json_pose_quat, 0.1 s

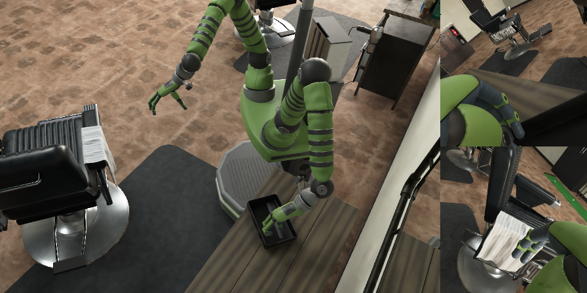R 550 73 977, 0 0 -100, 100 0 0, 118, tips 15 -28 141, 23 110 144, 6 110 144. L 231 671 879, 14 3 -99, -96 -23 -14, 32, tips 15 -17 147, 23 -64 144, 6 -64 144. Camera 566 1235 2048, -14 -64 -75, -98 19 2
{"right": {"position": [0.550, 0.073, 0.977], "rotation": [0.000, -0.707, -0.707, -0.002], "gripper": 0.118, "thumb": [0.015, -0.028, 0.141], "index": [0.023, 0.110, 0.144], "middle": [0.006, 0.110, 0.144]}, "left": {"position": [0.231, 0.671, 0.879], "rotation": [0.056, -0.782, 0.619, -0.044], "gripper": 0.032, "thumb": [0.015, -0.017, 0.147], "index": [0.023, -0.064, 0.144], "middle": [0.006, -0.064, 0.144]}}

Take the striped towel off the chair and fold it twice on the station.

{"right": {"rotation": [0.000, -0.707, -0.707, -0.001]}, "left": {"position": [0.231, 0.670, 0.923], "rotation": [0.055, -0.782, 0.619, -0.044], "middle": [0.006, -0.065, 0.144]}}
